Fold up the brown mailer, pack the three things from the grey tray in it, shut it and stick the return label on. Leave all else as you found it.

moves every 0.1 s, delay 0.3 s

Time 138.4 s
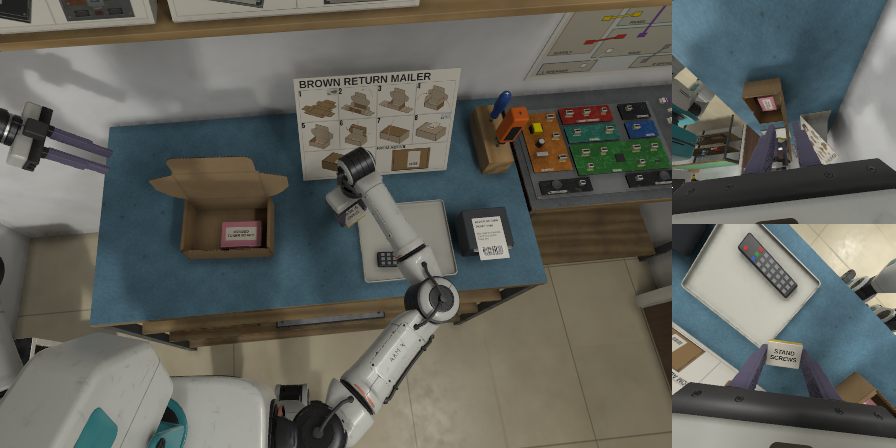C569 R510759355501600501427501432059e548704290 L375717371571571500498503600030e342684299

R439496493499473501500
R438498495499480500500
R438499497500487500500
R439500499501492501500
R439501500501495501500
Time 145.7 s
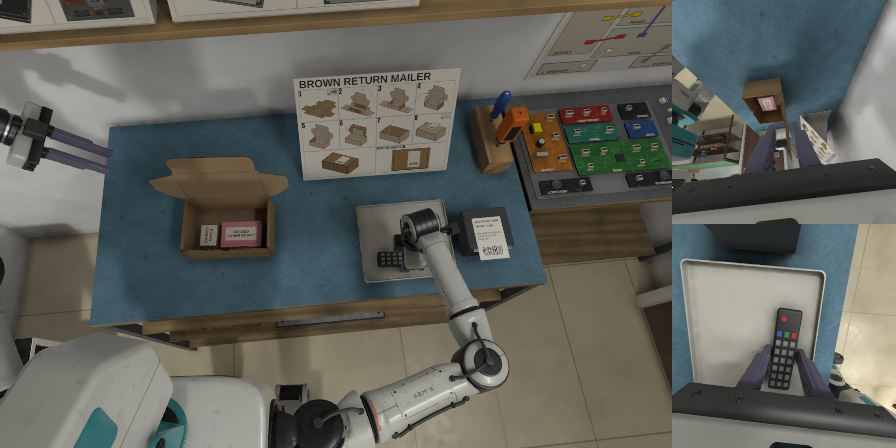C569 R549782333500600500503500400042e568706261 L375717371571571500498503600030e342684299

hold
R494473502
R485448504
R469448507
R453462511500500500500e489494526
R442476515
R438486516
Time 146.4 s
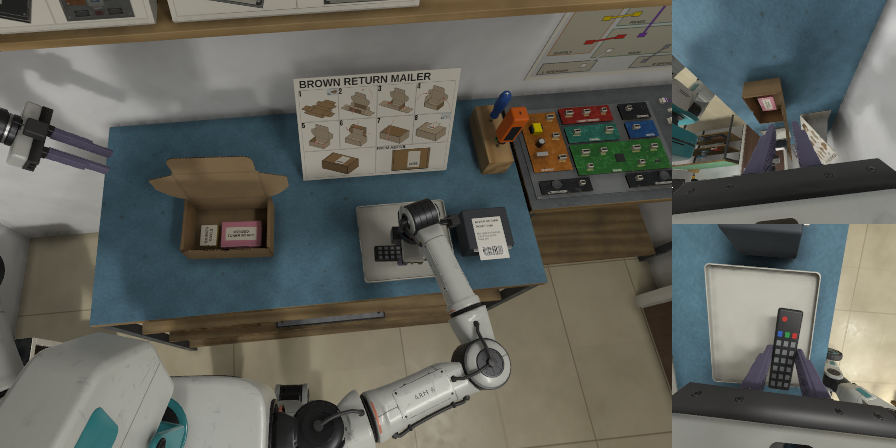C569 R545768334500600501502501400041e568704262 L375717371571571500498503600030e342684299

R436492516
R436493515
R436493515500499501500
R437494514
R436495512
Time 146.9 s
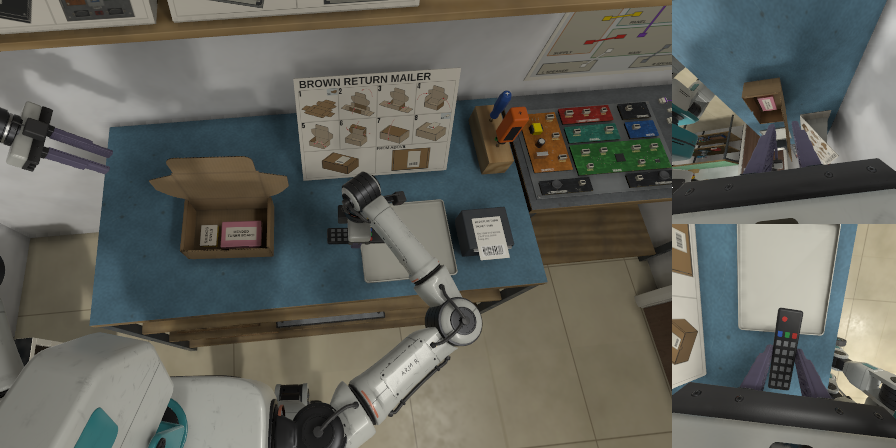C569 R512758342501600500502500400041e558704280 L375717371571571500498503600030e342684299

R435496510
R435498507
R434500504
R434501502
R435501501
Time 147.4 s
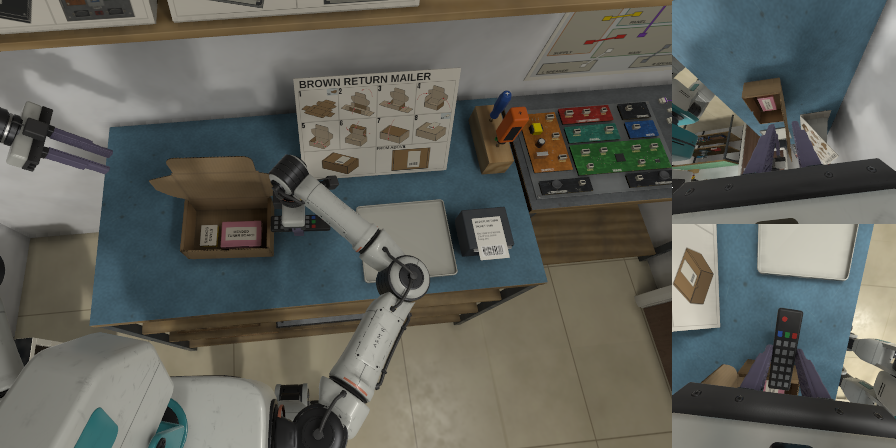C569 R477755349500600500503500400041e535704300 L375717371571571500498503600030e342684299

R435501501
R439502501
R462508500
R488512500
R501509501
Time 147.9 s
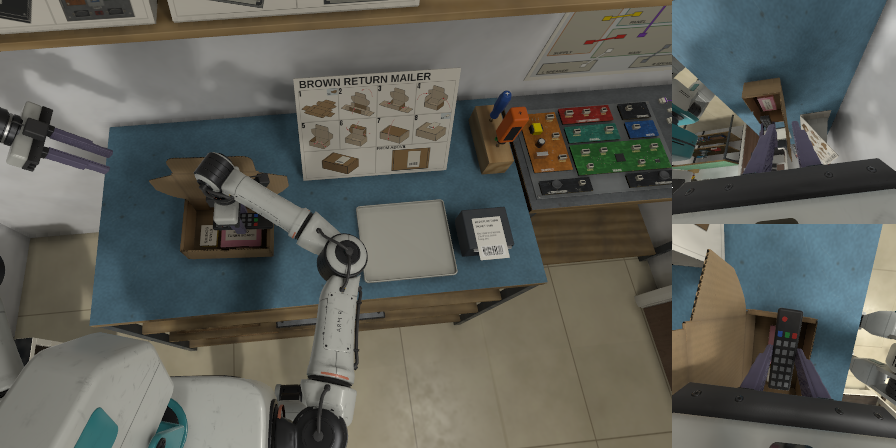C569 R441756350500600500503500400041e506702310 L375717371571571500498503600030e342684299

hold
hold
hold
R501514500
R500528501
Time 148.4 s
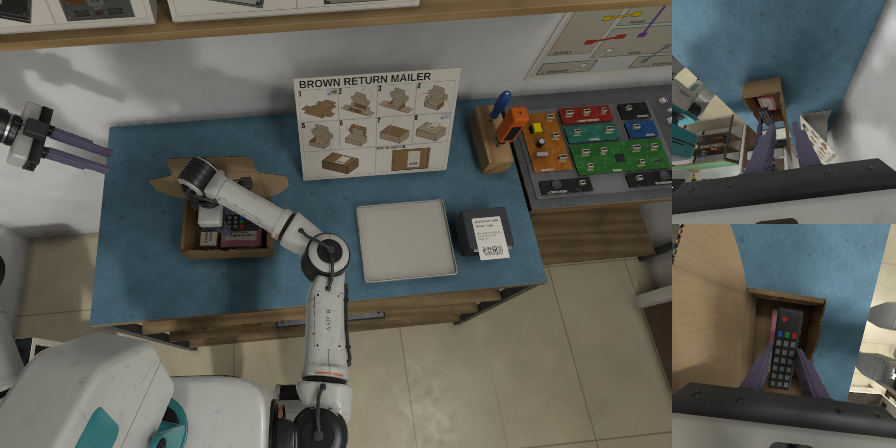C569 R434760350500600500503500400041e498704311 L375717371571571500498503600030e342684299

R500534501
R500532501
R500524500
R500514500501500500510
R500506500500500500507
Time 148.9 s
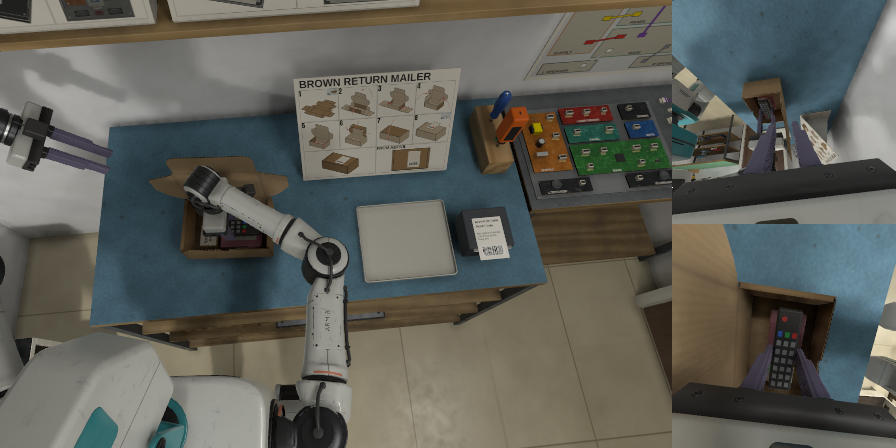C569 R434771350500600500503500400041e498708310 L375717371571571500498503600030e342684299

R500502500500500500500
hold
hold
hold
hold
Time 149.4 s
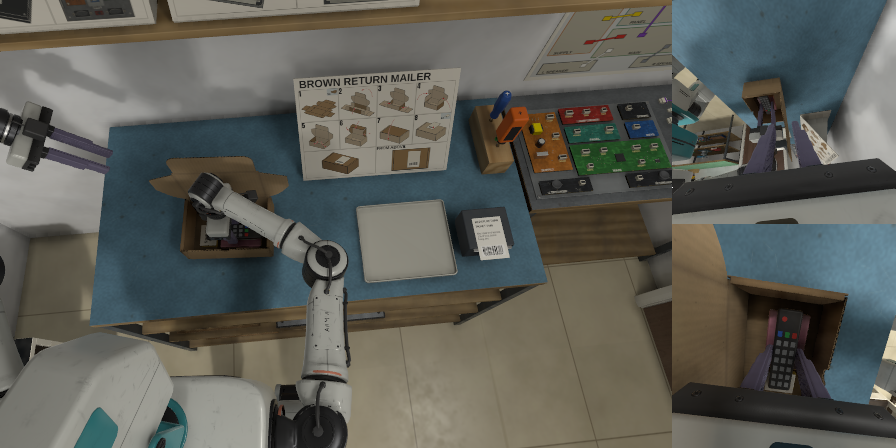C569 R434777350500600501503501400048e498712309 L375717371571571500498503600030e342684299

hold
R501475500
R503450500
R510442500
R518446499499500500487 L502500500500499500505
R529452501e522471500 L514498500
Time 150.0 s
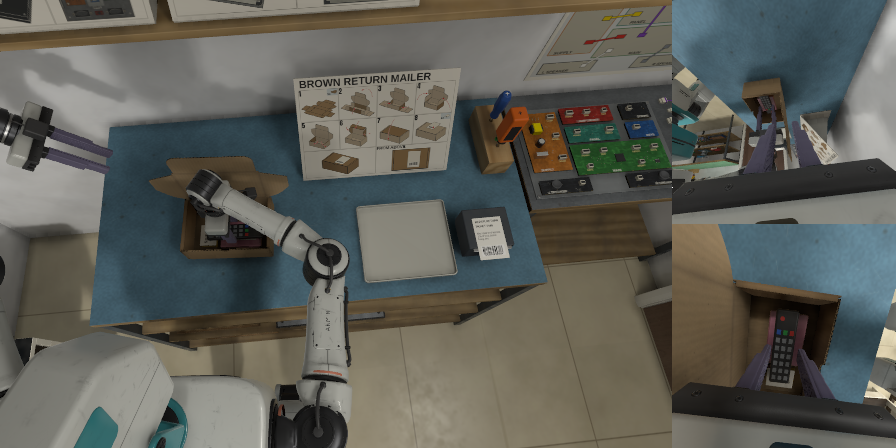C569 R435769351500600501503501400048e498710310 L375717371571571500498503600030e342684299

R538458502e531466496 L526496500
R544463504e534469493 L532495500
R545466508499500501500e531470491 L533494501501500500500
R541471520499500503500e523477491 L532495501
R535478532499500505500 L531496500
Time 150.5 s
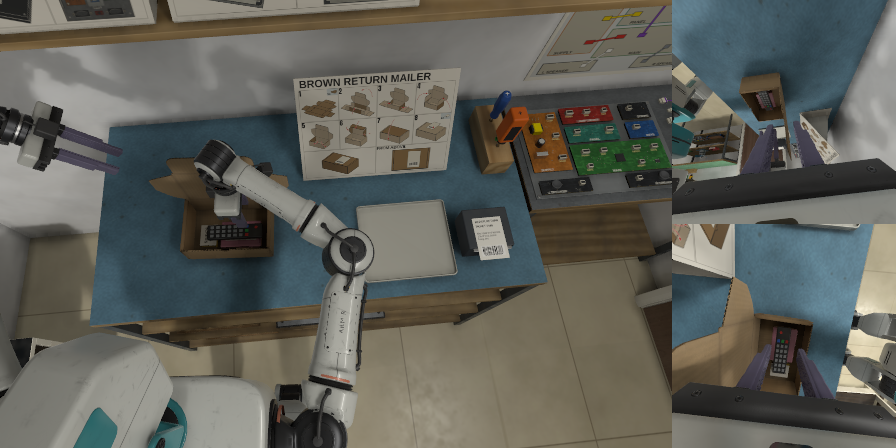C569 R449743351500600501503501400037e509693310 L383716371570571500497503600035e340685298

R525486539498500506500 L529495501
R516493542499500506500 L527496501
R509497534500500505500 L520497500
R503499517 L509498500
R500500505 L502499500
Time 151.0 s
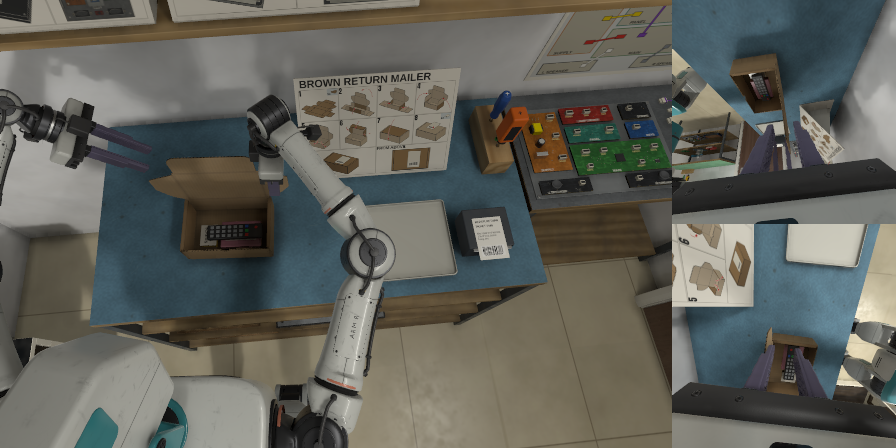C569 R468730366491600498503498400035e517683307 L400714371570571501497502600035e341685298

R499500501501500500500
hold
R500505501 L504504500
R499512501500499500500 L512512501
R498517502 L519519501501500500500
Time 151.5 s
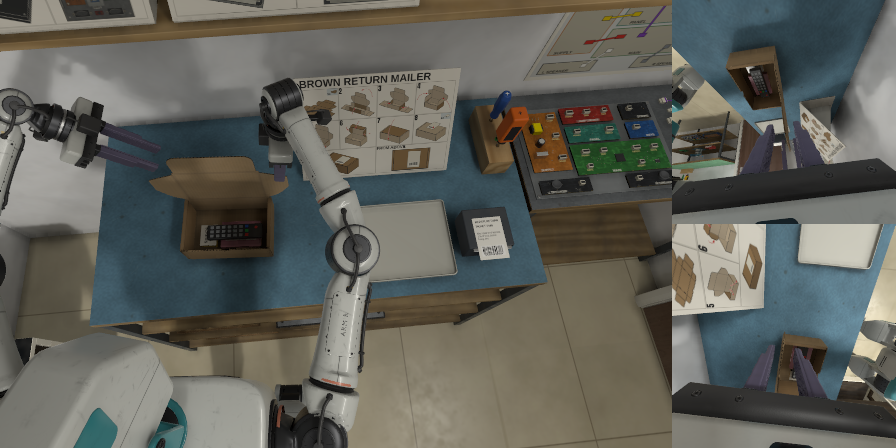C569 R470729373487599498503499400035e510682308 L404713371570571501497502600035e343684299

R498519503500498500500 L522522501501500499500e500508502
R498518502500498500485 L518519501500499499485
R498516500 L514514500
R499511499500500500465 L509509499500500500465
R500505500
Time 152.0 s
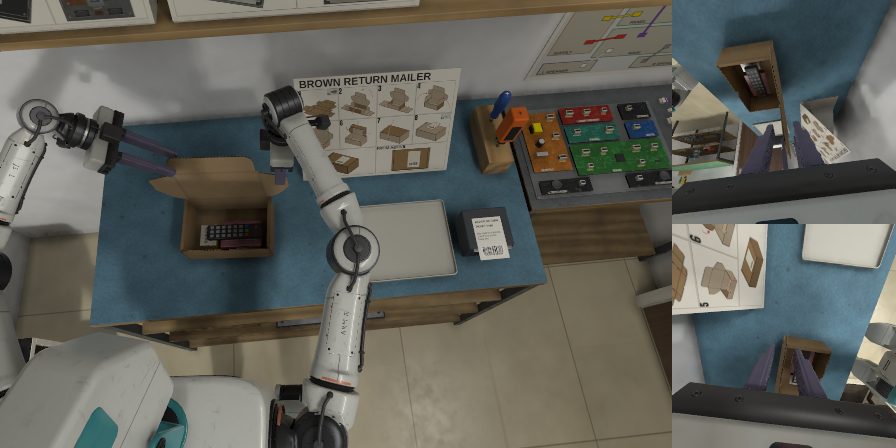C569 R469737374487599498506499400035e510686309 L412721371571570501497501600035e343688300

hold
hold
hold
hold
L500501500505500500500
